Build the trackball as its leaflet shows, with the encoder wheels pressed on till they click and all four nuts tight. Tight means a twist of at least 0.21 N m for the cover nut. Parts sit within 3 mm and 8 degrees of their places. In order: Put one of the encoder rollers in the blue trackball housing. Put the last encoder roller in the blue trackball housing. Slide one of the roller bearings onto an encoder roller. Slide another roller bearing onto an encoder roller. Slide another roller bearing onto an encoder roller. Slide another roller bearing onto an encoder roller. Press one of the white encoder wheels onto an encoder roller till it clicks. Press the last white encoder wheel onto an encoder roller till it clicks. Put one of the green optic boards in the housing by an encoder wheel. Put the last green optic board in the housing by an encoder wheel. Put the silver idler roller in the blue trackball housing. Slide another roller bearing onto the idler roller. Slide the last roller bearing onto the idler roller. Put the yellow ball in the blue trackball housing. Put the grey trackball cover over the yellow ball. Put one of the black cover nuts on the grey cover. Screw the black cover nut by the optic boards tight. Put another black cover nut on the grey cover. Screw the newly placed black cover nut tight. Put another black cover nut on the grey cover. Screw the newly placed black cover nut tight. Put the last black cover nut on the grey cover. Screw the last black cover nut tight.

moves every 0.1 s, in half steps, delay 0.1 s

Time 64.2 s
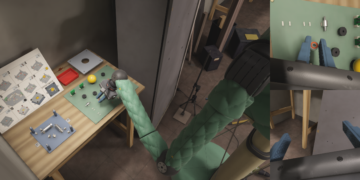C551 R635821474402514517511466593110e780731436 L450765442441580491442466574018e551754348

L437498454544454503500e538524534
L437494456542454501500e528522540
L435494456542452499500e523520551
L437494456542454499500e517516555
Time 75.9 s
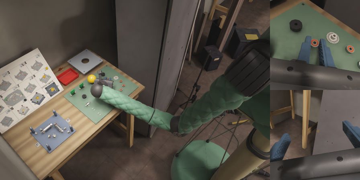C551 R635821474402514517511466593110e780731436 L464771495516551585598500481017e570763401

L468448434483500517500
L457456412477500521500
L452466405473500524500
L448472401471500526500e454490435
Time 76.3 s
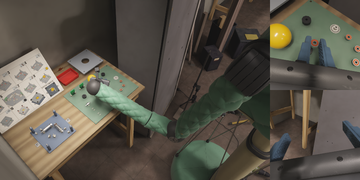C551 R635821474402514516511466593110e780731436 L455762478507565575597512480017e562762389

L448478405471500526500
L442484403469500526500
L438488402467502526500
L438494406469504524500
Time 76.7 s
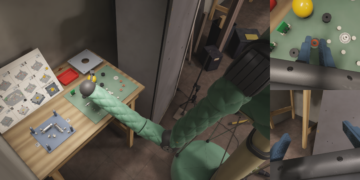C551 R635821474402514517511466593110e780731436 L443759458494581559594525475017e552759374

L436498406467504524500
L434500406467502522500
L430498408465502522500
L426498410463504522500
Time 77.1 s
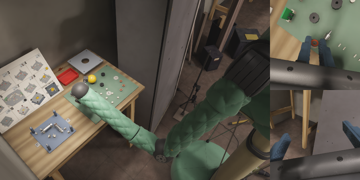C551 R635821474402514517511466593110e780731436 L428760437481590538588533466017e542752359

L427498414465504520500e446456437
L423498412463504518500
L421498415463506518500
L419500419463506518500
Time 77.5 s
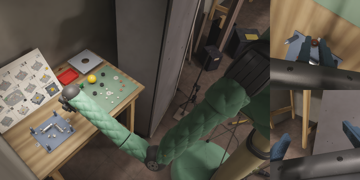C551 R635821474402514517511466593110e780731436 L411760419469594514582534453017e530743347

L419502421463504516500
L419506425463504514500e446450475
L420506431465504512500e447450483
L432506442471504510500e457462493
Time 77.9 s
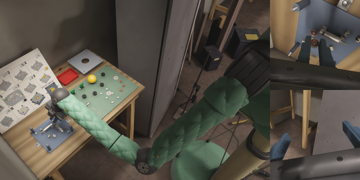C551 R635821474402514517511466593110e780731436 L393762403460591490577528442017e519732341

L449502457476502507500e468472498
L462502466480502507500
L462504468484502507500
L473526478488502505500
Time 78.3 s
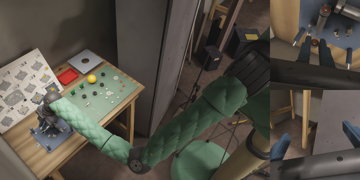C551 R635821474402514517511466593110e780731437 L382764394455586477574522437017e514727341

L483540485492500502500
L494530492496500502500
hold
hold
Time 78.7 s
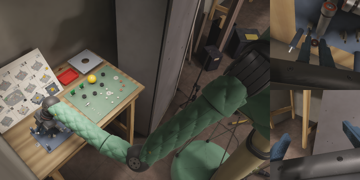C551 R635821474402514517511466593110e780731437 L379771392454585474574521436017e513728342

hold
hold
hold
L504496502
L504494504
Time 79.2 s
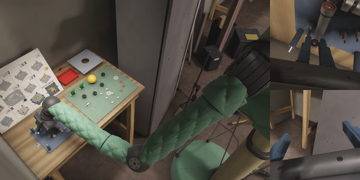C551 R635821474402514517511466593110e780731436 L380770392454585474574521436017e513728342

hold
hold
hold
L504502498498500500500
L506508498
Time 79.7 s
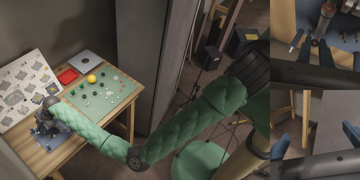C551 R635821474402514517511466593110e780731437 L380770393454585474574521436017e513728342

L506508498
L504502500
L506498504
L508496508
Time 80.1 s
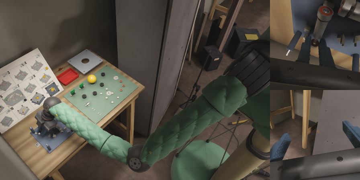C551 R635821474402514517511466593110e780731437 L380772392454585474574520436017e514728342

L511496509
L511496509
L511496509
L511496509
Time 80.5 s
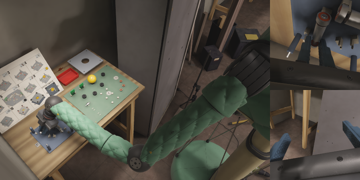C551 R635821474402514517511466593110e780731437 L382773395454585474574520436017e515729343

L511496509
L511496509
hold
hold
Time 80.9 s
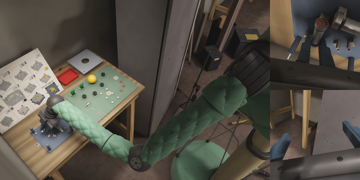C551 R635821474402514517511466593110e780731437 L383773396454585474574520436017e515730344

L504494500
hold
L504496500500500500510
L502496500500500500505
hold
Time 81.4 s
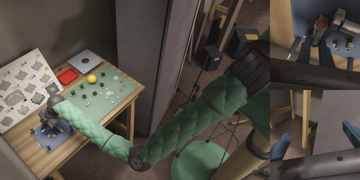C551 R635821474402514517511466593110e780731436 L384773396454585474574520436017e515730343

hold
L504492500
L510482503e498494494
L514468507
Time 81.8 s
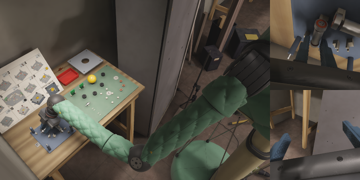C551 R635821474402514517511466593110e780731436 L384771397454585474574520436022e515729343

L519454509
L525448515502500500505
L552458535515500491500
L582472559529500482500e528528506
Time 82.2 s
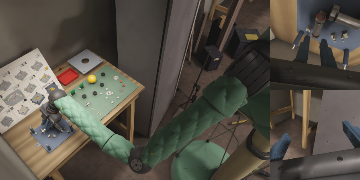C551 R635821474402514517511466593110e780731436 L390763401456587478574522437027e517730341

L597480572535500478500e537538514
L601482576537500476500e541542524
L601486576537500476500e544544531
L603490578536498474500e548546537
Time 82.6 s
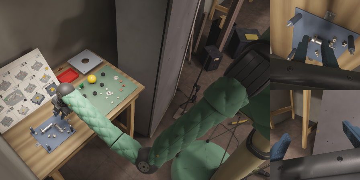C551 R635821474402514517511466593110e780731437 L411759417471596502578525443027e526739345

L601494576534498474500e549546543
L603494578534500474500e553548547
L603496578536500472500e557548551
L601496574534500472500
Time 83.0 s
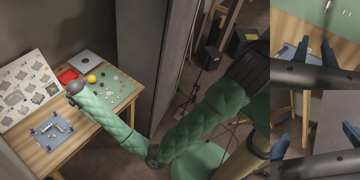C551 R635821474402514517511466593110e780731437 L429759431487596523582524449027e534746351

L603496574532500472500
L601494574532500472500e552532537
L603496576532500470500e543522511
L598500570530500470500e535514490
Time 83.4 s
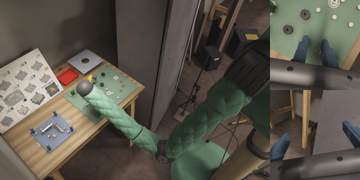C551 R635821474402514516511466593110e780731436 L453758449508587548587517455027e549756361

L600508570530500468500e549522507
L598510570532502468500e564530536
L598518570530502470500
L596524570528502470500
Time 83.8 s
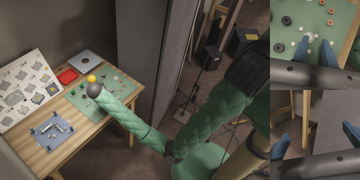C551 R635821474402514517511466593110e780731436 L472761462525572564590508456027e557760364

L573534554523502477500
L554544537515502483500
L527530516508500492500
hold
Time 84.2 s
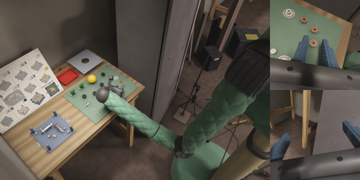C551 R635821474402514516511466593110e780731436 L486769472536558573590500456027e573765373

hold
hold
hold
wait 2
L500498498
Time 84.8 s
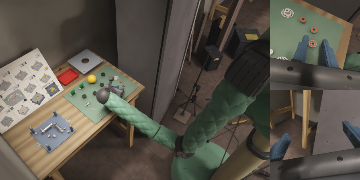C551 R635821474402514517511466593110e780731436 L486769472536557574590500456027e573765373

hold
hold
hold
L504516508
L509532513
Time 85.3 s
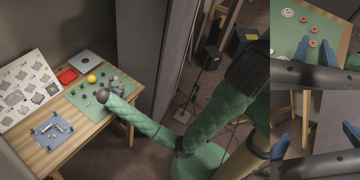C551 R635821474402514517511466593110e780731436 L486769472536557574590500456027e573765373

L509526511
L504510504
hold
L502500500
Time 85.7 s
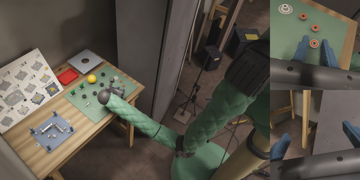C551 R635821474402514517511466593110e780731436 L487775474536558574590500456027e575766373

L502500500500500500473
hold
hold
hold
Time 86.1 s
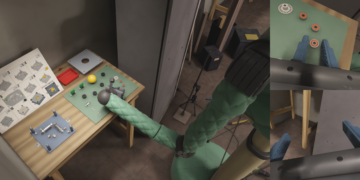C551 R635821474402514517511466593110e780731436 L487775474536557574590500456019e575766374

L502498500
hold
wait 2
L502476500
L500452496500502502500
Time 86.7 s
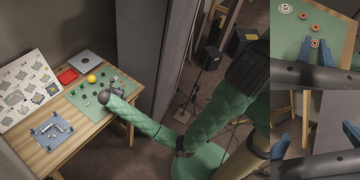C551 R635821474402514517511466593110e780731436 L487775474536557573590500456017e575766374

L489430477503506514500
L479418455505510524500
L472412438506514532500
L470418434506516534500e463484452
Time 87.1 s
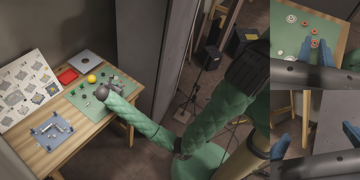C551 R635821474402514516511466593110e780731436 L483758467532561573586515451017e568764367

L466418430506516538500
L464424428506516540500
L457434422507520544500
L451450419505524546500
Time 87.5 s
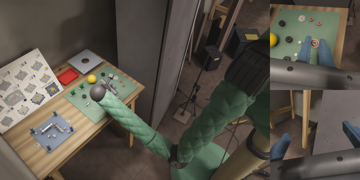C551 R635821474402514517511466593110e780731436 L474742451522565572570541442017e560759354

L443468411503526550500e466470426
L438484410501526554500e476470427
L432494410499528556500
L429496416497528554500
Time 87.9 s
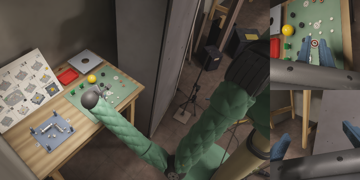C551 R635821474402514516511466593110e780731437 L462738434511570570542561433017e555754342

L427498418495528552500
L423500420495530554500
L419506423493532555500
L420516429491530551500e479468457
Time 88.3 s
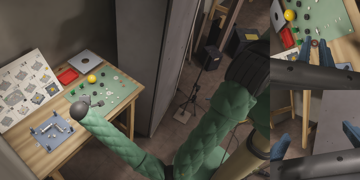C551 R635821474402514517511466593110e780731437 L443739415497574567495567426017e549744324

L420534433487528549500e484474465
L424550440487526545500
L429562448488524541500
L435564454488522535500
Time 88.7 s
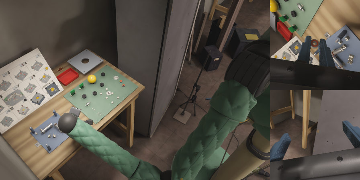C551 R635821474402514517511466593110e780731437 L426750402485577562459553425017e545739318

L448556463490518529500
L458542472491512523500
L469536480493510518500
L475534481495510516500
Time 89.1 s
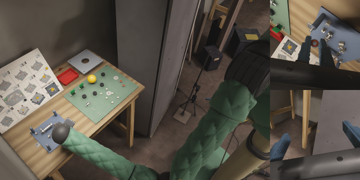C551 R635821474402514517511466593110e780731437 L416761395478577560443539428017e543737316

L483544487497506512500
L490550493496504508500
L496534496
hold
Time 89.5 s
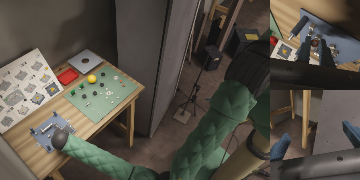C551 R635821474402514517511466593110e780731437 L412770393475577559438534429017e544738318

hold
hold
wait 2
L504496502
hold
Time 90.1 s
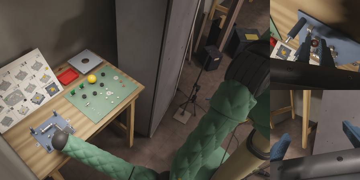C551 R635821474402514517511466593110e780731437 L413770393475577559438534429017e544738318

hold
hold
L504502500
L504510502
L504510502
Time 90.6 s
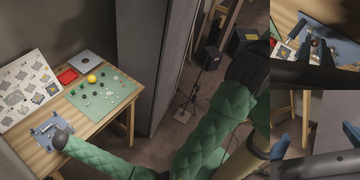C551 R635821474402514517511466593110e780731437 L413772393475577559438534429017e544738318

L502506500
L498500502
L494496506
L492494508
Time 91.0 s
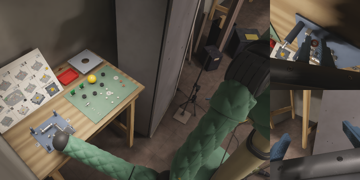C551 R635821474402514517511466593110e780731437 L412773394475577559438534429017e544739318

L492496508
L492496508
L494496506
L494496506
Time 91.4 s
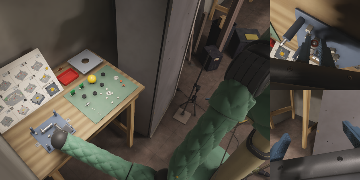C551 R635821474402514517511466593110e780731437 L410773396475577559438534429017e542738320

L494496508
L496494506
hold
hold
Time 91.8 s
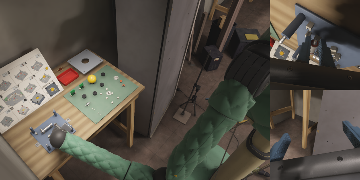C551 R635821474402514517511466593110e780731437 L409773397475577559438534429017e540738321

L504496500500500500500
L504496500500500500510
L502496500500500500505
L502496500
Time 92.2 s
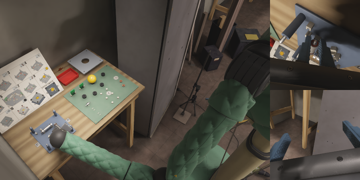C551 R635821474402514517511466593110e780731437 L409773397475577559438534429017e540738321

hold
L504494498
L506484492
L509470485
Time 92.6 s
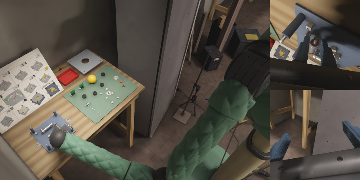C551 R635821474402514517511466593110e780731437 L409772396475577559438534429022e540738321

L511456481
L515446483502498498518
L533438512507488488500e512506497
L553430543513476475500
